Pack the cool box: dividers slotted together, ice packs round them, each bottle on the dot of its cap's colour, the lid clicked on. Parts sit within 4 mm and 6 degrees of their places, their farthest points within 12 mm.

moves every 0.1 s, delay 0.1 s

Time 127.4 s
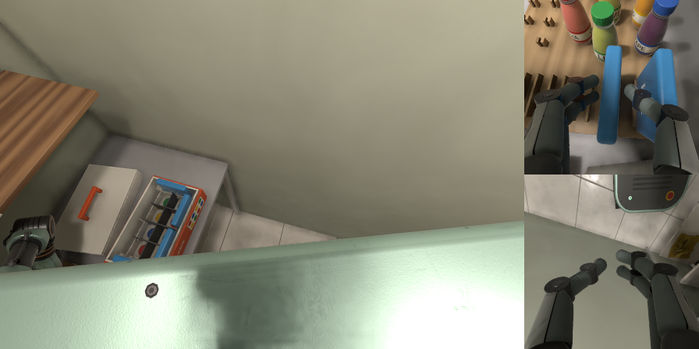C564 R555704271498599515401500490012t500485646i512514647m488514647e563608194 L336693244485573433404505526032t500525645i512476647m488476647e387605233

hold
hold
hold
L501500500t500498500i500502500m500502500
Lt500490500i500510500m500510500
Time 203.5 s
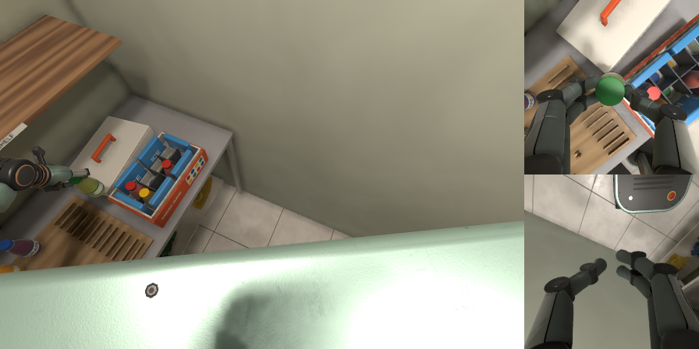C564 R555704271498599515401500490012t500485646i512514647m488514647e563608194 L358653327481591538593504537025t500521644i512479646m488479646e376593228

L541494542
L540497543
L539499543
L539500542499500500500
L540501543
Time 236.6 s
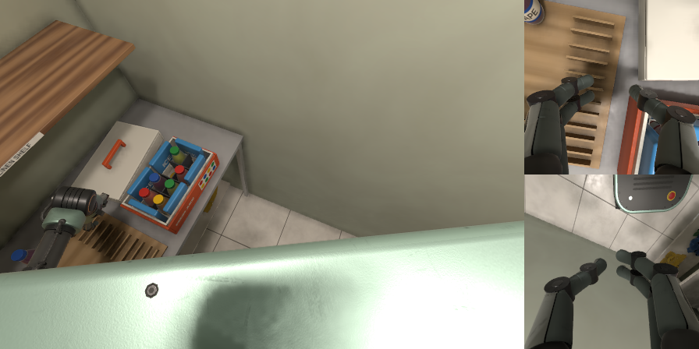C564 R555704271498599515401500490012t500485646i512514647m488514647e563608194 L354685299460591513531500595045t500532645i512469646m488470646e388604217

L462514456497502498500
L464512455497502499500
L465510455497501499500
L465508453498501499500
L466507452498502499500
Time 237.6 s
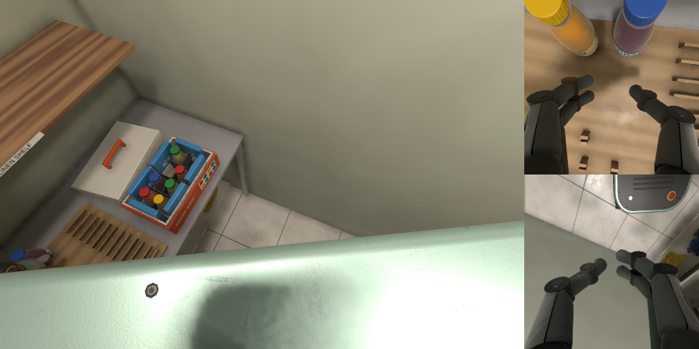C564 R555704271498599515401500490012t500485646i512514647m488514647e563608194 L317694252464593507537507593045t500532645i512469646m488470646e373581206

L459484484502503503500
L462481499503503504500
L469482509504503503500
L477485511504502503500
L488490508
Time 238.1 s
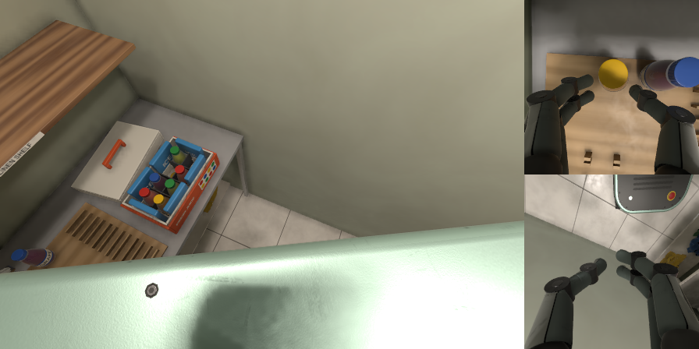C564 R555704271498599515401500490012t500485646i512514647m488514647e563608194 L297686249460591514541504591045t500532645i512469646m488470646e370578210

L497496503500501501500
hold
hold
hold
hold
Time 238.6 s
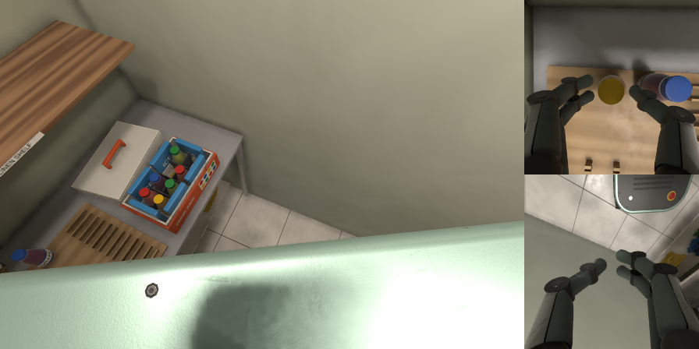C564 R555704271498599515401500490012t500485646i512514647m488514647e563608194 L295685250459590515542504591045t500532645i512469646m488470646e370579211

L502499501
hold
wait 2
L502502499t500498500i500501500m500502500
L503506498t500491499i500507499m500507499
L503507499t500497500i500503500m500503500
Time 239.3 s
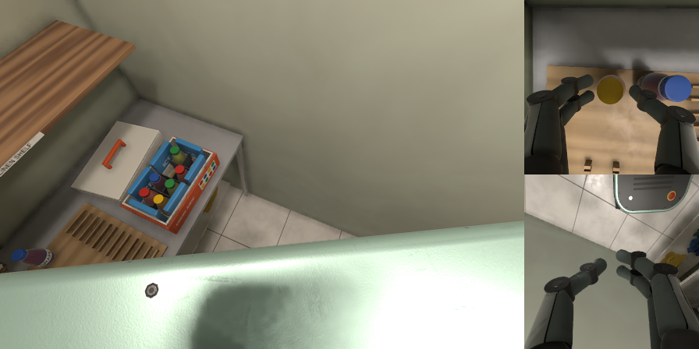C564 R555704271498599515401500490012t500485646i512514647m488514647e563608194 L296686250459590515542504591044t500531645i512469646m488470646e371580211

L502505500t500490498i500509499m500508499
Lt500504501i500498501m500497501
L501500500
Lt500507502i500495501
Lt500503501
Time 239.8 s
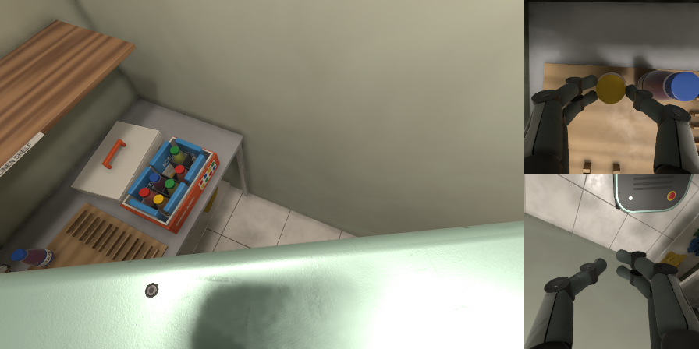C564 R555704271498599515401500490012t500485646i512514647m488514647e563608194 L296688250459590515542504591039t500529645i512472647m488472647e372582211

Lt500501500i500499500
hold
L501498500
L500498500
hold
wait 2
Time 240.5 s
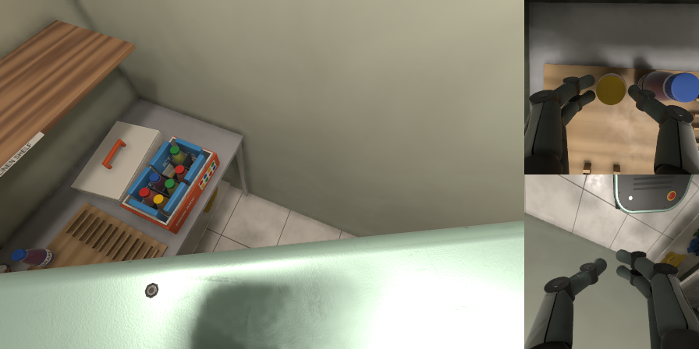C564 R555704271498599515401500490012t500485646i512514647m488514647e563608194 L296688250459590515542504591042t500530645i512471647m488471647e372582212

Lt500492500i500509500m500509500
L501499500t500497499i500503499m500503499
Lt500485496i500511497m500512497
Lt500495500i500505500m500506500
Lt500502501i500500501m500504501
Lt500491497i500507498m500507498
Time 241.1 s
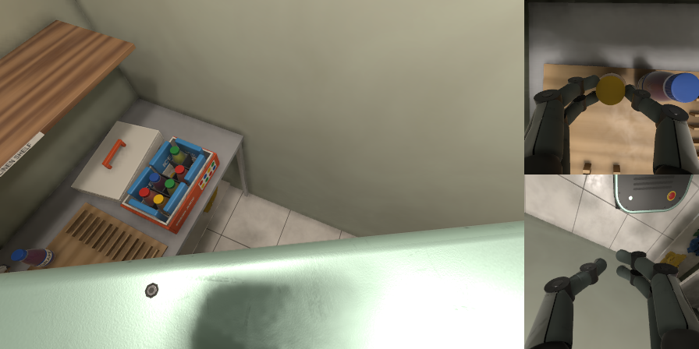C564 R555704271498599515401500490012t500485646i512514647m488514647e563608194 L296688250459590515542504591030t500524645i512477647m488478647e372582212

L501500500t500477490i500517493m500516493
L501499500t500467483i500525490m500524489
L502495500i500523491
L504492500499499501500t500468484i500525490m500524490
L510492502498499503500t500469485
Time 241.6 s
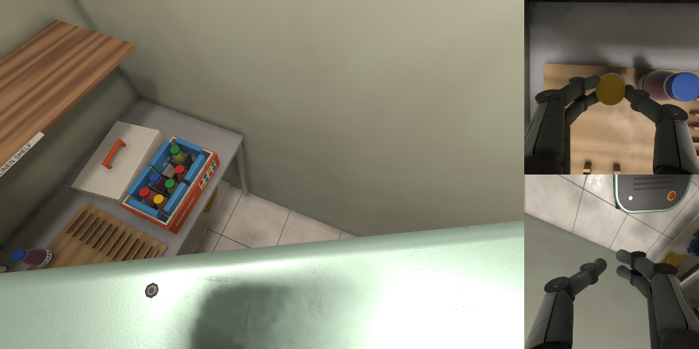C564 R555704271498599515401500490012t500485646i512514647m488514647e563608194 L296687250459590514541504591025t500522644i512479645m488480646e371581211

L518495504496499505500
L527494508494498506500
L533492512492497506500
L537492517492497504500
L540494522493497500500
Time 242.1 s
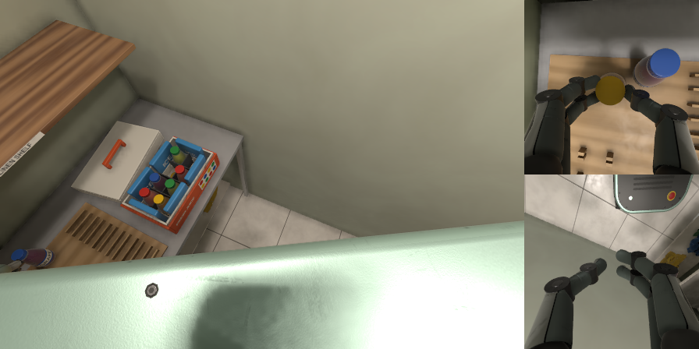C564 R555704271498599515401500490012t500485646i512514647m488514647e563608194 L309685254451587503538518591025t500522644i512479646m488480646e369575208

L542494530496499497500
L542493537499500495500
L540490543502501495500
L539487545504501496500
L538485544504501497500
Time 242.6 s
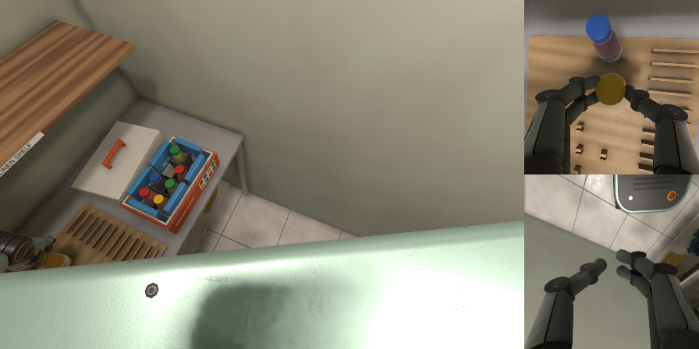C564 R555704271498599515401500490012t500485646i512514647m488514647e563608194 L330681273457590502538516591025t500522644i512479646m488480646e371580210

L539484544504501498500
L540483542504501499500
L541481540504501500500
L543477537503500501500
L543473535503500501500
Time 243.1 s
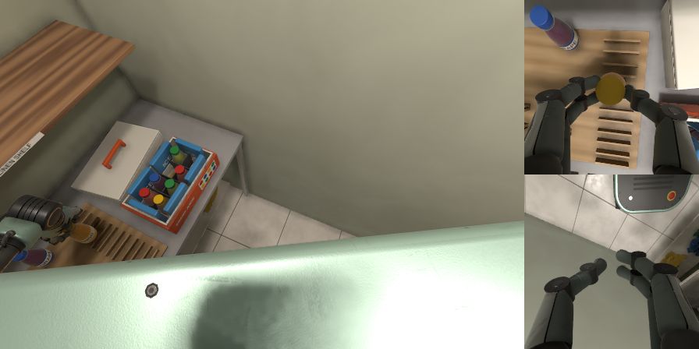C564 R555704271498599515401500490012t500485646i512514647m488514647e563608194 L350672294458590508540510591025t500522644i512478646m488480646e378593214

L541469531503500501500
L541466530503500500500
L540466529503500500500
L540467530
L541473534502500499500
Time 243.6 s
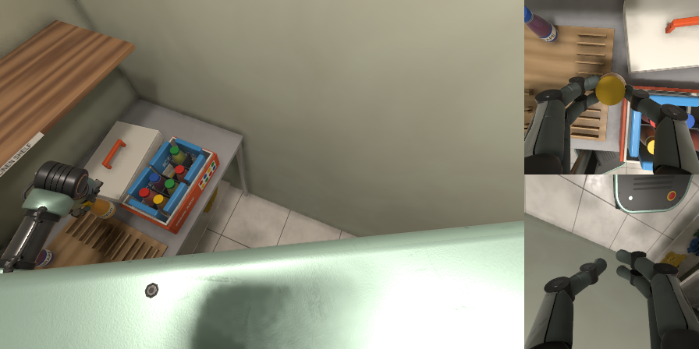C564 R555704271498599515401500490012t500485646i512514647m488514647e563608194 L370656310457590513540506592025t500522644i512478646m488479646e389607224

L541481538
L541490543501500499500
L540496546500500499500
L539501547500500499500
L537503547500500499500
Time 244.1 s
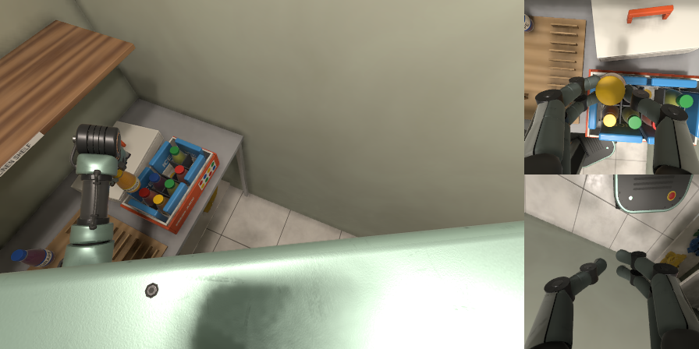C564 R555704271498599515401500490012t500485646i512514647m488514647e562608194 L390652332460591513539504592025t500522644i512478646m488479646e418620248

L534504546
L531503543500500499500
L525503535
L519502527
L511501515
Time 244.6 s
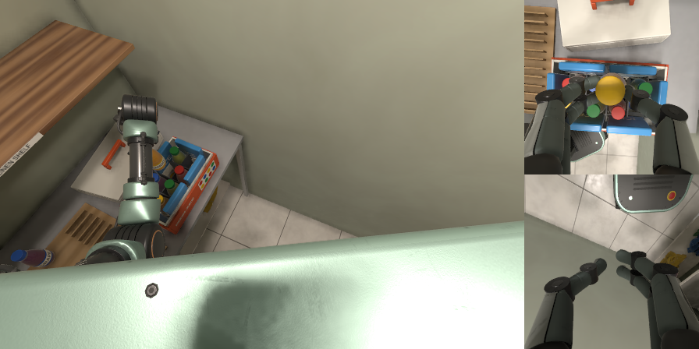C564 R555704271498599515401500490012t500485646i512514647m488514647e562608193 L404654352461591512539504592025t500521644i512478646m488479646e435616267

hold
L501498499
L500498498
hold
hold
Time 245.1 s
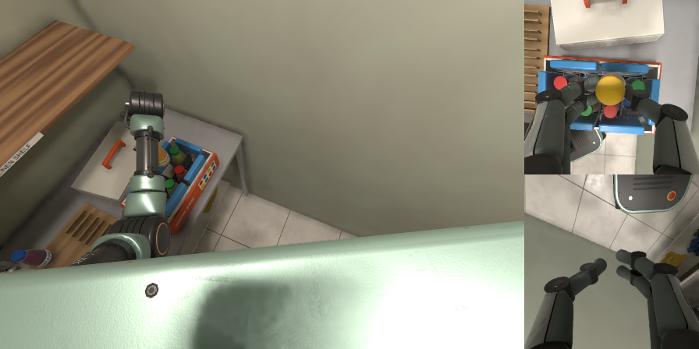C564 R555704271498599515401500490012t500485646i512514647m488514647e563608194 L406654354461591513539504592025t500521644i512478646m488479646e436616269

L500499499
L499500498
hold
hold
hold
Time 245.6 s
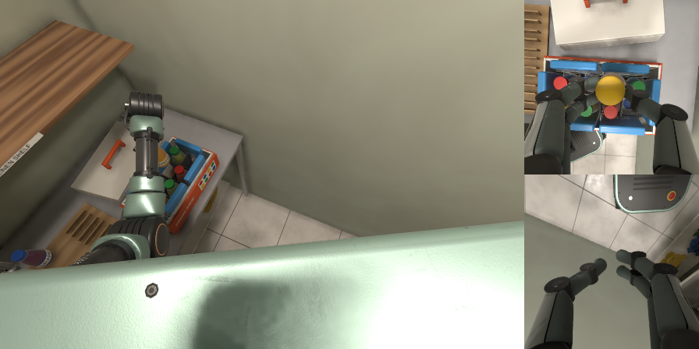C564 R555704271498599515401500490012t500485646i512514647m488514647e563608193 L405655354461591513539504592025t500521644i512478646m488479646e436616268

L500508498
L500519498
L501535498
L501544499
L501549499
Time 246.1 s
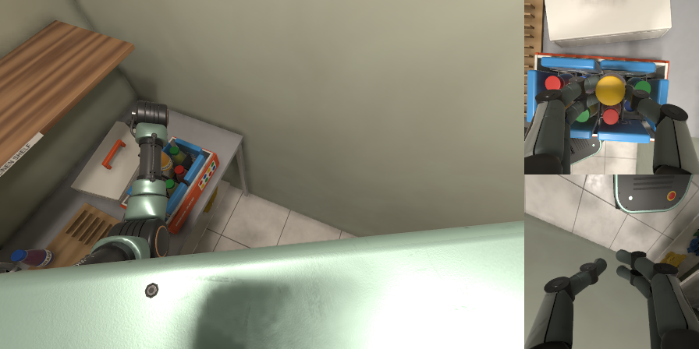C564 R555704271498599515401500490012t500485646i512514647m488514647e563608193 L405668354461591513539504592025t500521644i512478646m488479646e436616267

L500549499
L500537499
L500526499
L501515499
L501508499
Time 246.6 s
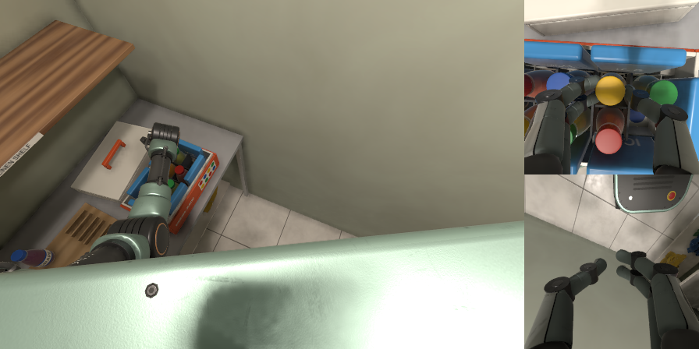C564 R555704271498599515401500490012t500485646i512514647m488514647e563608193 L405686353461591513539504592025t500521644i512478646m488479646e436615269

L501502499
hold
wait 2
Lt500484494i500513496m500513496
Lt500499500i500501500m500501500
Lt500501500i500499500m500499500
